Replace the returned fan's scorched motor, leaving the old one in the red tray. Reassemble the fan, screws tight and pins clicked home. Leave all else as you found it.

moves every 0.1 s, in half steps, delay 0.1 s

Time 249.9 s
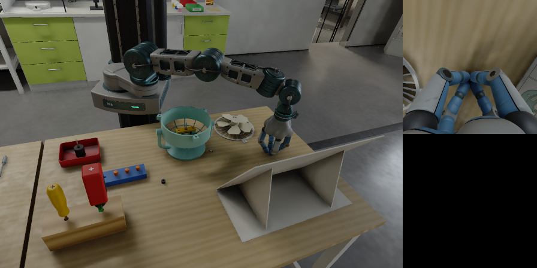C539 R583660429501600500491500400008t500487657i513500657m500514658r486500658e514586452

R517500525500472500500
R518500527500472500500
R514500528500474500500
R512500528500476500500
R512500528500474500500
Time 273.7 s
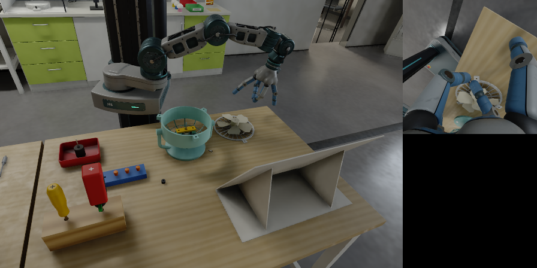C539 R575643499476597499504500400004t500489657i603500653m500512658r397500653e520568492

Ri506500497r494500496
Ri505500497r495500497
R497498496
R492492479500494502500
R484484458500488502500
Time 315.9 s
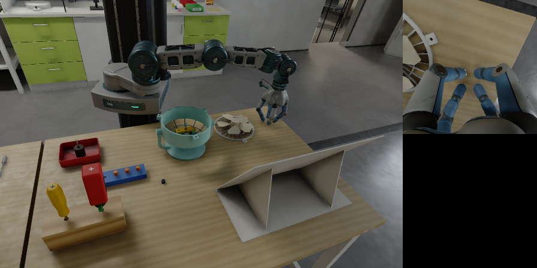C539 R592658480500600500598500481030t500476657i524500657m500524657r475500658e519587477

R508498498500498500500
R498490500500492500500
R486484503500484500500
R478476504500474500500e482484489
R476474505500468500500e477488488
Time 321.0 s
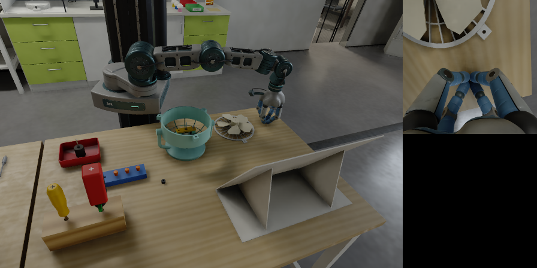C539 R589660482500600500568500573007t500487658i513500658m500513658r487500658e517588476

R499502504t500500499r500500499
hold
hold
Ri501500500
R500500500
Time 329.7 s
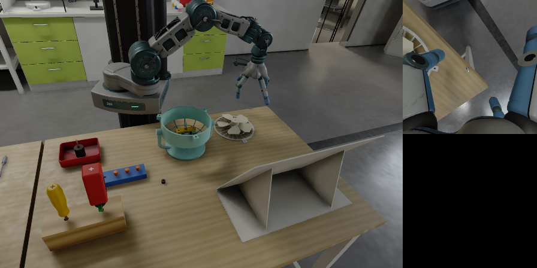C539 R573643511505600501593495538129t500427657i623500638m500575657r376500638e503555490

R491498508504538491500t500512500m500488500
R491498508504538491500t500512500m500488500
R491498506505538493500t500512500m500488500
R491500508503538493500t500512500m500488500
R491498508503536493500t500512500m500488500
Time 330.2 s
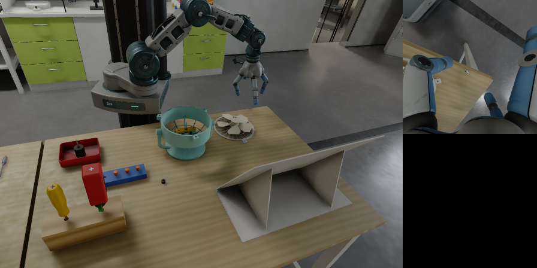C539 R571643513513599502599487502091t500446657i623500638m500557657r376500638e499552490

R491498508504536491500t500512500m500488500
R491500506504538491500t500512500m500488500
R491500508503538493500t500512500m500488500
R492500510503536493500t500512500m500488500
R493500507505538493500t500512500m500488500
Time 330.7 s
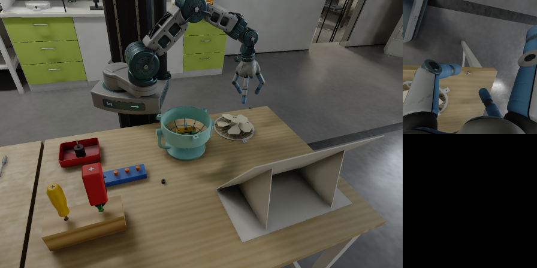C539 R569642515521598499592480467054t500465658i623500638m500539658r376500638e494549491

R493500505504538491500t500511500m500488500
R493500507502538491500t500505500m500488500
R493502507503538493500t500504500m500494500
R493502507505538493500t500501500
R495502505505536493500t500505498i499500501m500495497r501500501
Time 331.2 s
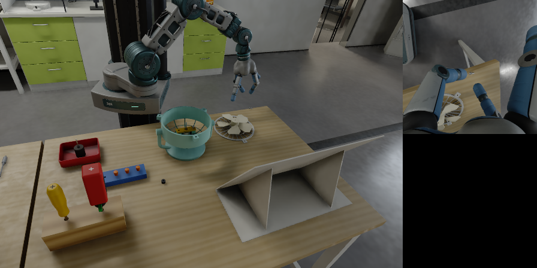C539 R567643517526596494573476436024t500479658i623500638m500522658r376500638e492548494

R495502505502536491500t500501500i501500500m500497500r499500500
R495504505502538491500t500503499i500500501m500496499r500500501
R495506505504534487500t500504498i495500504m500493497r505500504
R494506503503528483500t500499501i500500499m500501501r500500499
R493508504501520473500t500497501i502500498r499500499
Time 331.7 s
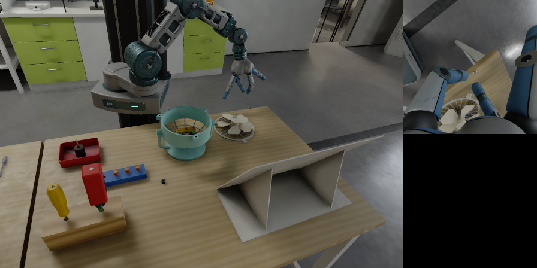C539 R566644518532594488546474415014t500484656i622500640m500517656r377500639e490547498

R493512504499512465500
R492516502499508462500
R494518499499508462500
R495520497499508462500
R497522496499508462500e485536536
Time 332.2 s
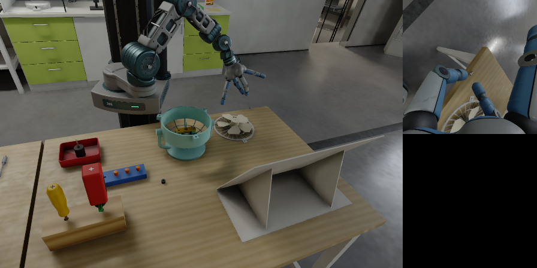C539 R565647519556581483525464410020t500481657i625500637m500519658r376500638e484548502

R499524496499508462500
R499524496499508462500
R499522496497508462500
R499520496497508462500
R499518496498506470500
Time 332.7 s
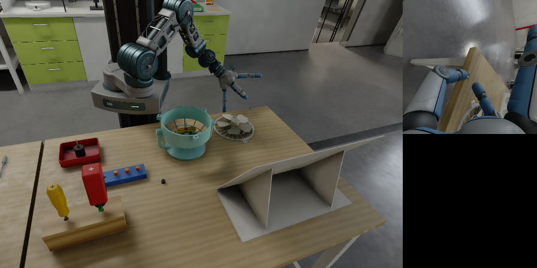C539 R566652517579557477504458409020t500481657i625500638m500519658r376500638e482560513

R501516494498504480500
R504516487500502488500
R505516483
R506516478
R508514478
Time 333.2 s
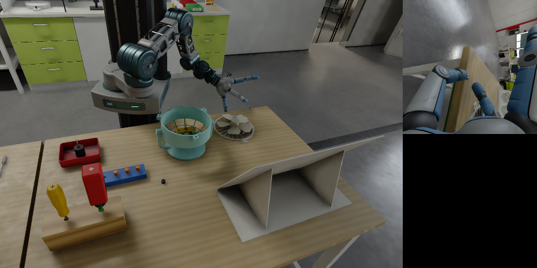C539 R567656515587543474494458409020t500481657i625500638m500519658r376500638e482571519

R506508487
R501504494
hold
hold
R506504499
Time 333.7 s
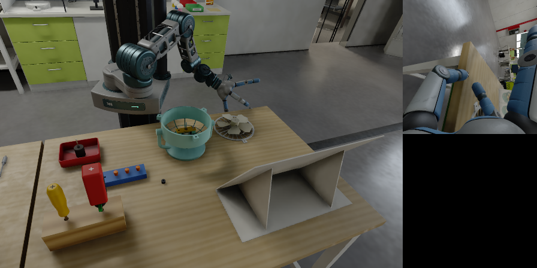C539 R568658512587543474494458409020t500481657i625500638m500519658r376500638e484572518

R510508498
R512510498
R512510498
R511510496
R511510496
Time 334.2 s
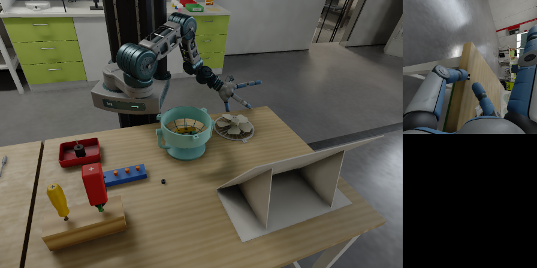C539 R570661511586543474494458409020t500481657i625500638m500519658r376500638e486574518

hold
hold
hold
hold
R504502497
R506504497
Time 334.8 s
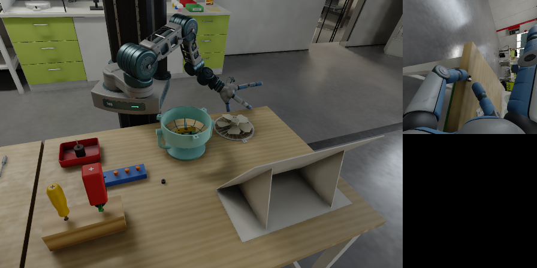C539 R572662511587543474494458409020t500481657i625500638m500519658r376500638e487576518

R506506499498498500500
R506506499
hold
hold
hold
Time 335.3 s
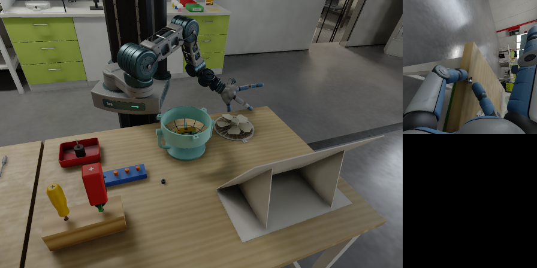C539 R573663510587543474495457410020t500481657i625500638m500519658r376500638e488577517

hold
R500500502
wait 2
Rt500504500m500494500
hold
Rt500505500
Rt500505500m500494499
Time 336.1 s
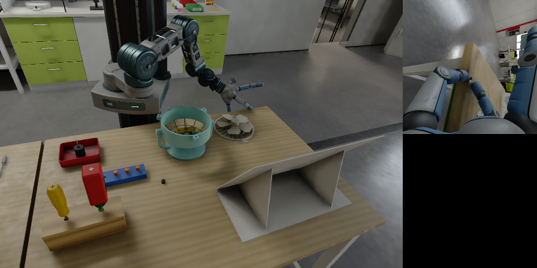C539 R573663510587543474495457410013t500484657i625500638m500516658r376500638e488577518

Rt500505500m500494500
Rt500505500
Rt500502498i498500501m500496497r501500501
Rt500504497i494500505m500491494r506500505
Ri493500506r507500506
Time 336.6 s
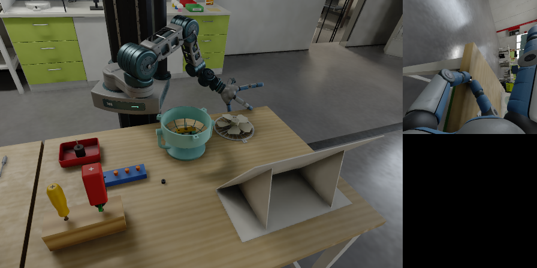C539 R573663510587543474495457410006t500488658i624500638m500512659r376500639e488577518

Rt500506498i494500505m500491496r507500505
Ri493500505r507500505
Ri493500505r507500505
Rt500506497i493500505r507500505
Ri494500504r507500505
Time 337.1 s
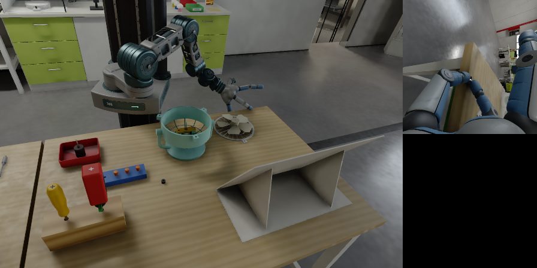C539 R573663510587543474495457410004t500488658i614500646m500512658r387500646e488577518

R500492498i494500504r507500504
R499486496502500502500i494500504r506500504
R499486496506502501500
R500490498515504501500i495500503r503500502
R502494500525506501500
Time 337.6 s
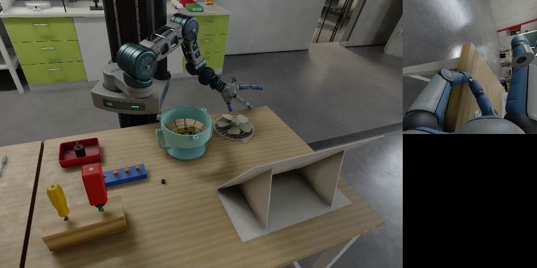C539 R573661510586544475494459409004t500488657i605500652m500512658r396500653e488574516

R502496498533508502500r500500499
R500498498537510501500
R500496500537510501500r501500500
R500496500533508504500
R502494498530506508500
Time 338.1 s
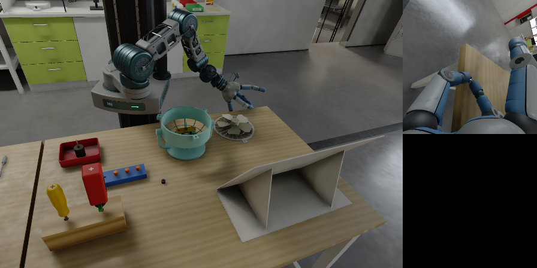C539 R573660510584551482487486402004t500488657i602500654m500512658r397500653e486569509

R501492496520504520500
R502488498512502532500
R504486497507500537500
R504484497505500538500
R504484497506500540500
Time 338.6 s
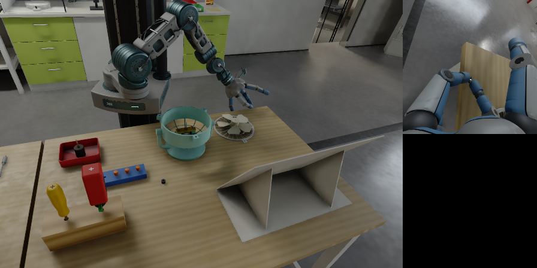C539 R573658509571569488484500401004t500488657i602500654m500512658r398500654e487558499

R504484497508500539500
R505484495508498539500
R505484493507498537500
R504482491505494538500
R506480487503490536500
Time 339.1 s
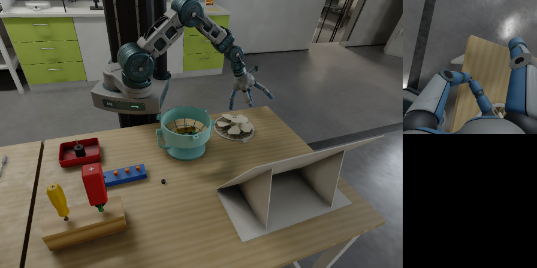C539 R574654508543590493484500401004t500488657i602500654m500512658r398500654e492553491

R507478482501488536500
R507478482501486536500
R507478482501486536500
R507480482501488536500
R507480484501488536500
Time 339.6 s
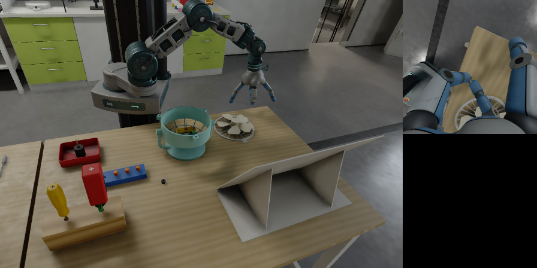C539 R574649505512599498496498400004t500488657i602500654m500512658r398500654e502556488

R507480484501488535500
R509482482501486535500
R508484480501486535500
R506486480499478525500
R504486481498470513500e527576491
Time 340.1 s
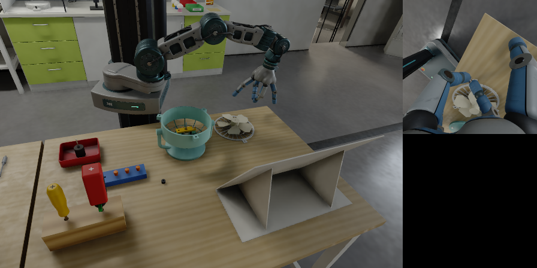C539 R575643500480598498509500400004t500488657i602500654m500512658r398500654e518568490

R500488480499466504500t500504498m500490495
R504490477498464502500
R506492480498462502500
R506490478500462502500
R504490479500462502500
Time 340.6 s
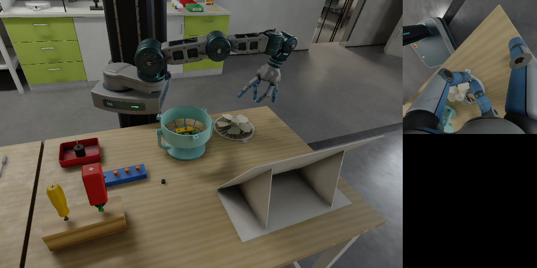C539 R577640494476597490540500408004t500488658i602500654m500511658r398500654e522583488

R504490479498462502500e506506499
R504490481498464500500
R506490480498466500500
R504492481500472502500
R502494487500480502500e504496499
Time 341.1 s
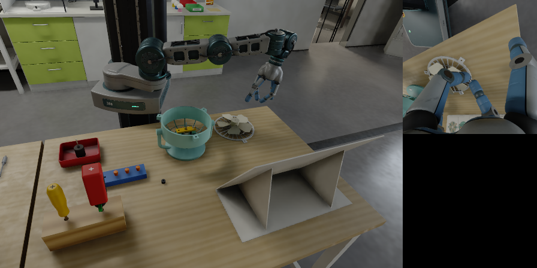C539 R578637488480596481569500427004t500488658i602500654m500511658r398500654e524585487

Re502490502
R500498500
R500498500500500500500
hold
hold
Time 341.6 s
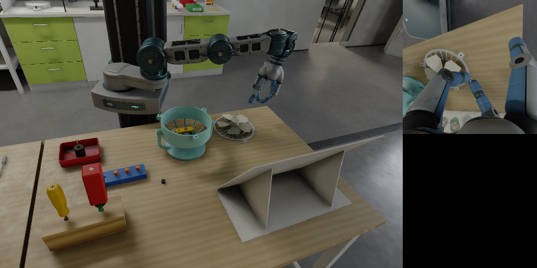C539 R579636487481596480575501434004t500488658i602500654m500511658r398500654e525584487

R496498491500490500500
R494494479500480500500
R491490465500472500500
R488488460500466500500
R488488458500462500500
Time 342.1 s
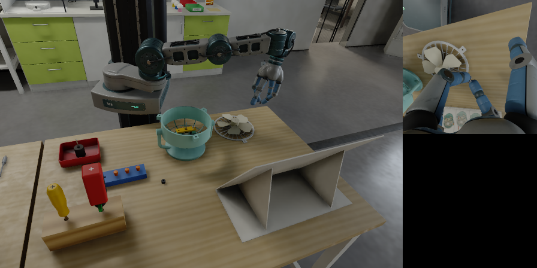C539 R578635482484596477583500444004t500488658i602500654m500511658r398500654e523583483

R487488456500462502500
R488490458500462502500
R488490458502462500500
R487488456502462500500
R487488456500464502500e479498463
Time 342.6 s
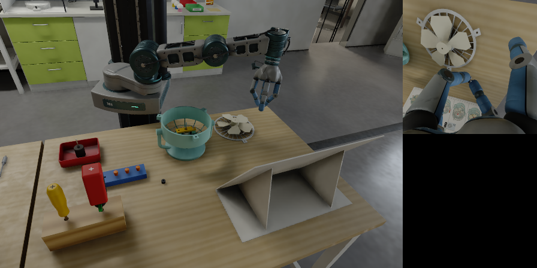C539 R575632471494596473597500477004t500488658i602500654m500511658r398500654e519581473

R488488458500464502500e476506462
R487488456500462500500e472504461
R485488456500462500500e470508461
R484490460500464502500e468508463
R480488463500464502500e469504465
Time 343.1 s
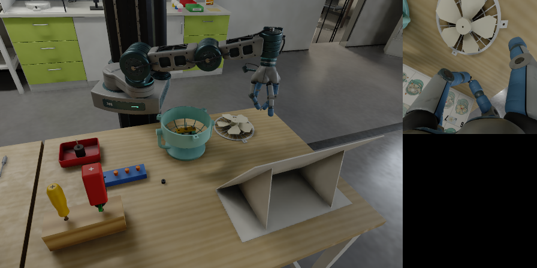C539 R572629459503596473599500512004t500488658i602500654m500511658r398500654e512582463

R477488466500462500500e460504465
R476488470502462500500e459504465
R474488472502464500500e457502468
R473490477500464500500e462500473
R469488480500462500500e456500474
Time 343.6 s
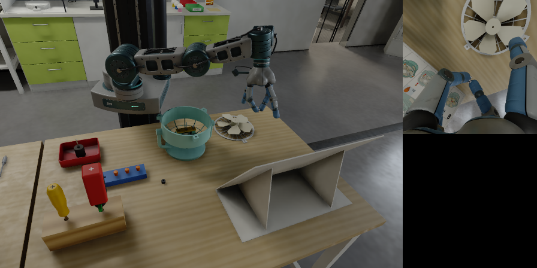C539 R566626450512596476589500546004t500488658i602500654m500511658r398500654e502584454

R468488480500462500500e454500474
R466488480500462500500e450496475
R464488485502462502500e451498477
R463490487502462502500e453496479
R463490487500464500500e451492481
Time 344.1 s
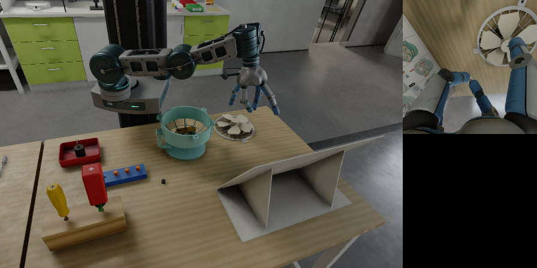C539 R558623446520596481567500574004t500488658i602500654m500511658r398500654e490584448

R465488487500464500500e452492483
R462486485500462500500e451490481
R462490485502462502500e451486481
R463488487502462500500e451482481
R461490487502462500500e452486485
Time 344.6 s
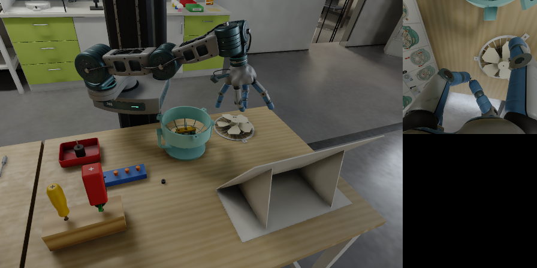C539 R548620442526596489538500593004t500488658i602500654m500511658r398500654e477582443

R460490485500462500500e452484485
R460490485500462500500e451480487
R457490486500462500500e451478487
R448490484502464500500e452478483
R426492478502470502500e433478489
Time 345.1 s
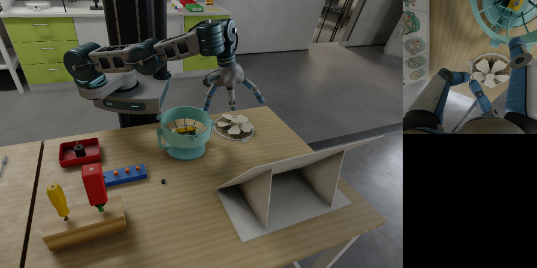C539 R538617439528596499503500600004t500488658i602500654m500511658r398500654e464578439

R405494474500476502500e409476502
R391494473500478502500e400480508
R391496473502478500500e398478512
R393500472502478502500e402476517
R393500474500478502500e405472527
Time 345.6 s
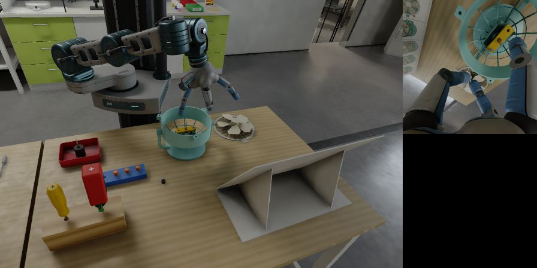C539 R513616432528596506479500598004t500488658i602500654m500511658r398500654e441573440

R404506478500480502500e423480523
R421516481502484502500e439490520
R451538487e461518520
R474556493e478536525
R489560496e490542522
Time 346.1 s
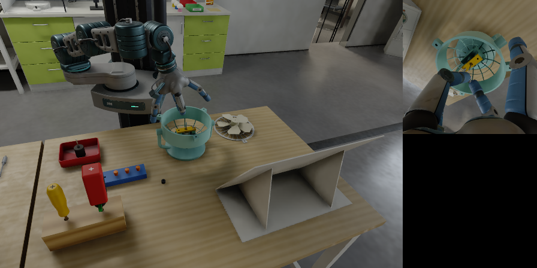C539 R491619427527596511464500593004t500488658i602500654m500511658r398500654e422570446

R493552497e494544520
R498546498e496538521
R500536500
R500520500
hold
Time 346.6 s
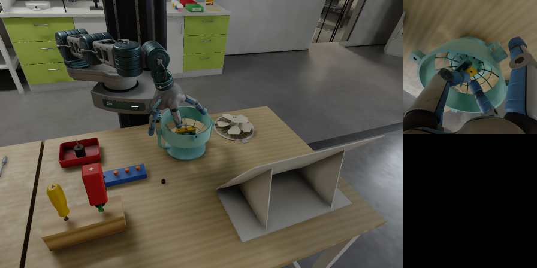C539 R489633427526596511465499594004t500488658i602500654m500511658r398500654e421580451

hold
hold
R500504502498498498500
R500508502
R500510502
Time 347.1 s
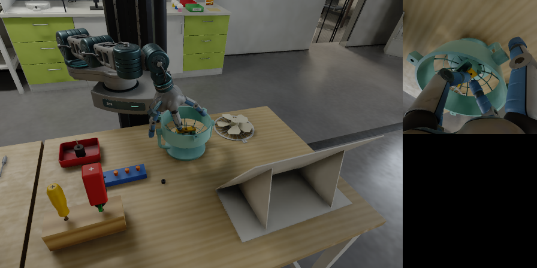C539 R489634427526596510464500593004t500488658i602500654m500511658r398500654e421582451

R502510500
hold
R500502500
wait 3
R500502500
R500506500
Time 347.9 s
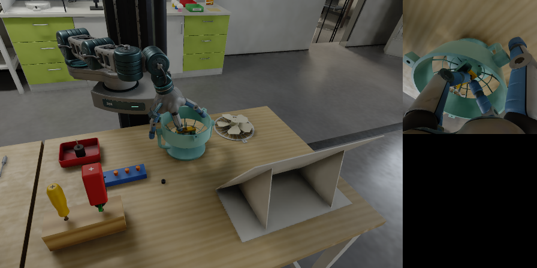C539 R490636427527596510464500593004t500488658i602500654m500511658r398500654e421584452

R500506500
R500506500
R500506500
hold
hold
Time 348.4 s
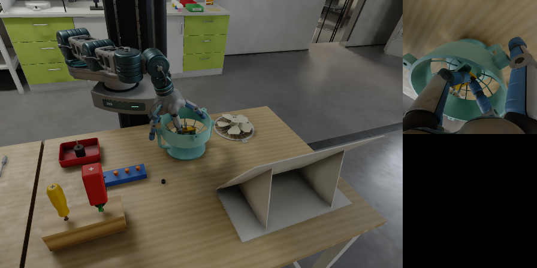C539 R490637427527596510464500593004t500488658i602500654m500511658r398500654e421585452

R500500500
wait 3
R500502500t500504498m500493497
Rt500501499m500498499
Rt500499500m500501500
Rt500497500m500503500
Rt500496500m500505500
hold
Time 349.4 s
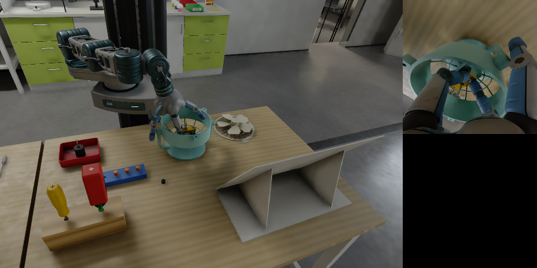C539 R490638427527596510464500593007t500486658i602500654m500512658r398500654e421586452

Rt500499500
Ri509500495r491500495
Ri514500491r487500492
Ri514500490r486500491
Ri513500490r488500491
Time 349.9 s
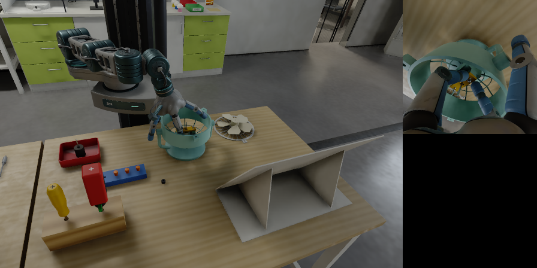C539 R490638427527596510464500593014t500483658i609500650m500516658r392500650e421586452

Ri509500493r491500493
Rr493500494
Ri503500497r495500496
Ri502500498
R500498500
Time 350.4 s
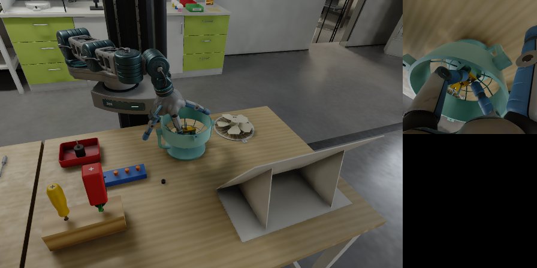C539 R490638427527596510464500593014t500483658i623500639m500516658r378500639e421586452

R500486500
R500472500
R500454500
R500440500
R500428500500502502500
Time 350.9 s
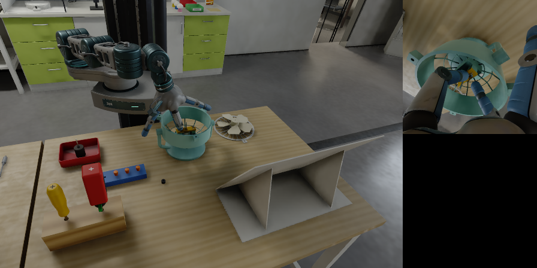C539 R490632427527596510464500593014t500483658i624500638m500516658r376500638e421581451

R502428498499508504500
R504446497498518513500
R504464497498526519500
R506476497498530521500
R505478495496532521500
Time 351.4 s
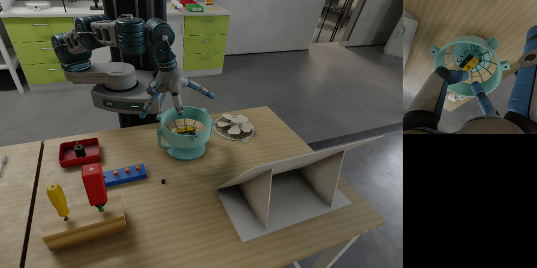C539 R490617426520598506475499597014t500483658i624500638m500516658r376500638e422564449

R505480495496532521500
R505480495496530521500
R505484495497524517500
R504488497496516511500
R500494500497508507500
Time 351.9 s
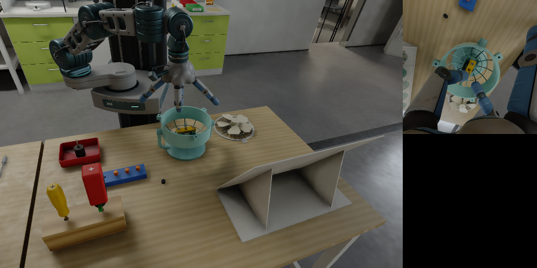C539 R491612425503600501503499600014t500483658i624500638m500516658r376500638e428556447

hold
hold
hold
Rt500489504i496500504m500511504r504500504
Rt500464507i487500510m500536507r513500510
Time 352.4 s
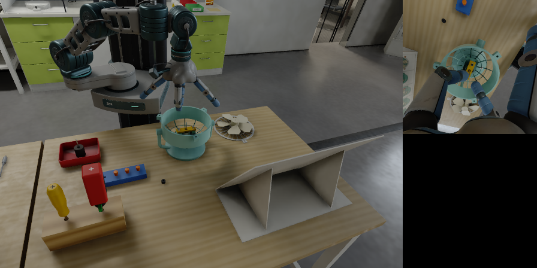C539 R491611425500600500507500600014t500483658i624500638m500516658r376500638e429555447

Rt500446505i476500516m500559504r523500516
Rt500446498i474500515m500564496r526500515
Rt500458492m500546492r519500510
Ri490500505m500524493
hold
